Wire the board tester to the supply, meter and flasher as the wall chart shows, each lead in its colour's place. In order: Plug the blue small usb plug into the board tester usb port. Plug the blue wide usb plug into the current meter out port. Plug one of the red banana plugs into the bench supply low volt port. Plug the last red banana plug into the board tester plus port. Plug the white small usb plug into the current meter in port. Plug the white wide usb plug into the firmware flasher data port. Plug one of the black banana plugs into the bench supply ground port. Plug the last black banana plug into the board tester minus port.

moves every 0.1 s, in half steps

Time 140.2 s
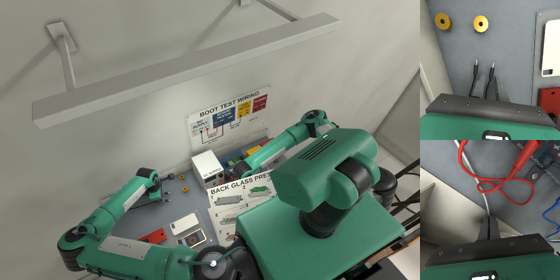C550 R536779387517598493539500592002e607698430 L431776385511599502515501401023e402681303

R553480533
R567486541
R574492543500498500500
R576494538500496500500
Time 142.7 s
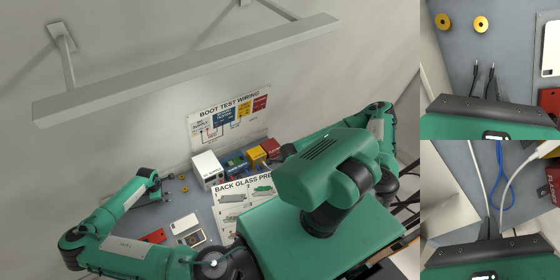C550 R588776410518598501496500600002e661681420 L431775385511599502515501401023e402681303

R532502508498486520500
R540504505496480533500
R539504502495478540500
R537502496493476541500
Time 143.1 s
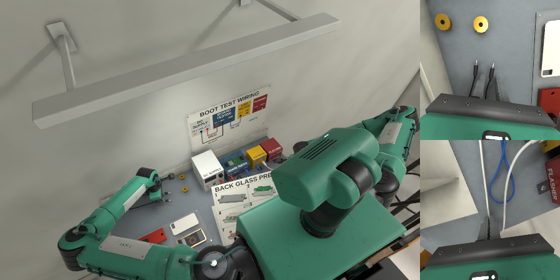C550 R595777411498600499483500599002e678678408 L431775385510599502515501401023e402681303

R535502492492476539500
R532500493493484530500
R527500493496490518522
R515500495
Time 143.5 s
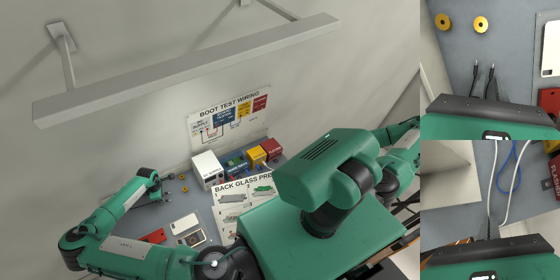C550 R601777410477597493471500596005e691675394 L431775385510599502515501401023e402681303

hold
hold
hold
hold
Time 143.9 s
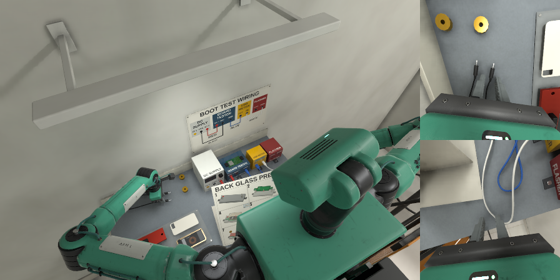C550 R602777410476597493470500595024e692675393 L431776385511599502515500401023e402681303

hold
hold
hold
R499494498
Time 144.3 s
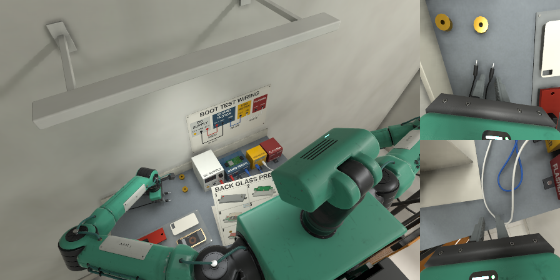C550 R602777410476597493470500595024e692675393 L431775385510599502515501401023e402681303

R501478497
R497460499
R485448505500504500500
R468444511500510500500
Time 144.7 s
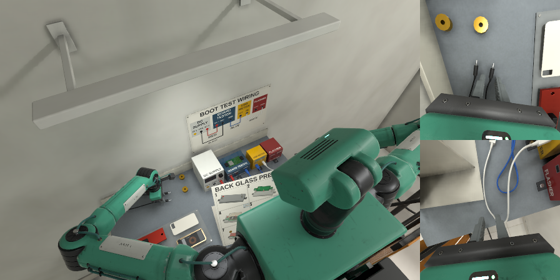C550 R601770410476597493471500596024e693673391 L431775385510599502515501401023e402681303

R445450519500522500500e474494536
R427460527500536500503
R415470529500544500500
R412478521499546498500
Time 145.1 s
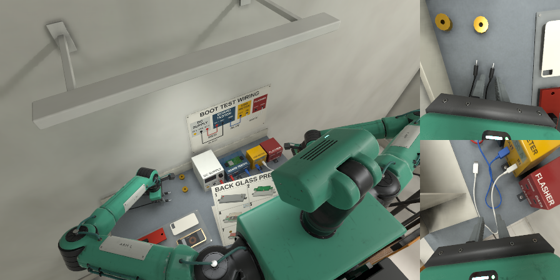C550 R587762416475597498494500600027e685673401 L431776385510599502515500401023e402681303

R402484504500540500500
R393494484500530500500e399516581
R400512454500516500500e394522574
R414528434
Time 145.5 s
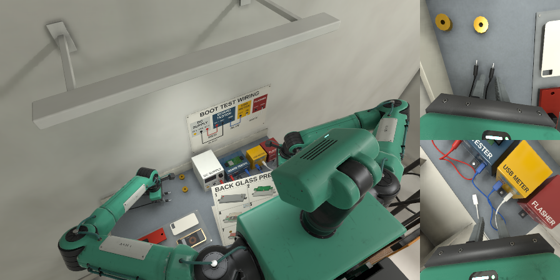C550 R566761413477597503516500599027e666676417 L431775385510599502515501401023e402681303

R442544442
R467552465
R487544486
R496530495
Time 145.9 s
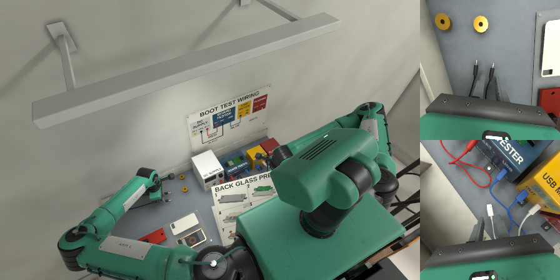C550 R556771405477597503516500599027e654685423 L431775385511599502515501401023e402681303

R500514500
R502508499
hold
R501502497
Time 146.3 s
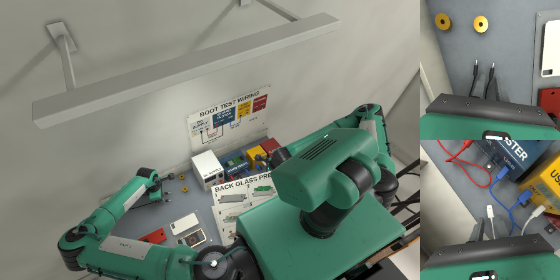C550 R556773405476597503516500599027e654686423 L431775385511599502515501401023e402681303

hold
hold
hold
R502500499
R503504501502498499500
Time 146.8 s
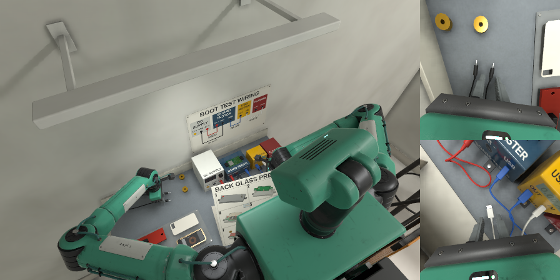C550 R556774405476597504516500599027e654686423 L431776385511599502515501401023e402681303

R501508502
R500508500
R497506499
R497506499
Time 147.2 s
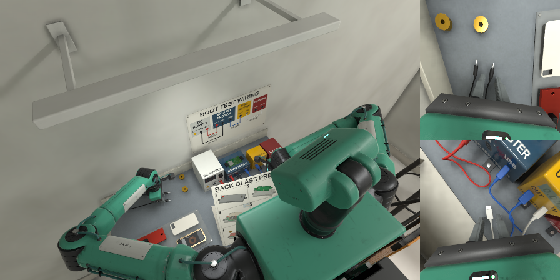C550 R556776405476597504516500599027e653687423 L431775385511599502515501401023e402681303

R497508499e489498506
R498510501
R498510501
R499508498
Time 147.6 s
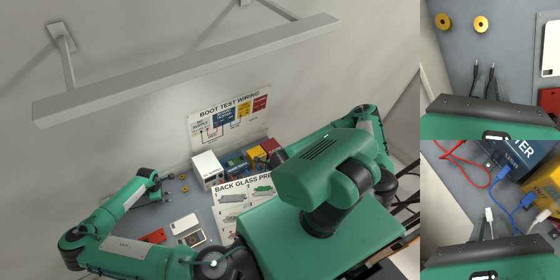C550 R555778406477597504516500599027e652688424 L431776385511599502515501401023e402681303

R501508497
R503508497
R503508497
R503508497
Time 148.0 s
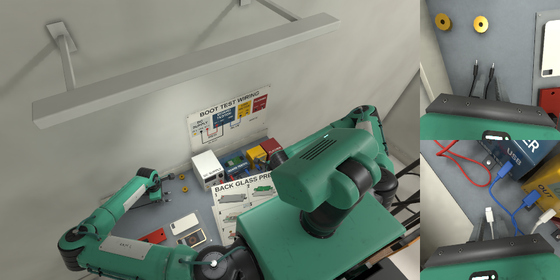C550 R556780405476597504516500599027e651689423 L431775385511599502515501401023e402681303

R502508499
R502498499
hold
hold
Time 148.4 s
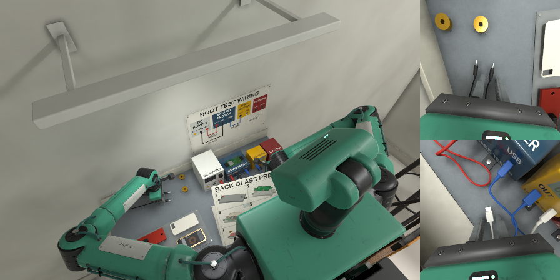C550 R556780405476597504516500599027e651689423 L431776385511599502515501401023e402681303

hold
hold
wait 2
R500498500500500500473
hold
